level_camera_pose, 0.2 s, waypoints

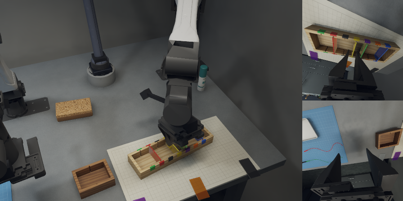R -293 541 391, 4 100 2, 90 -5 43, 75. L 58 607 530, 9 98 -18, 85 2 53, 20. Camera 656, 0 66 75, 100 0 0
R427635348504600502590495543075 L514652382509598482585502553020

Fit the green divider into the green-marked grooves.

L515648382508597478585505552020
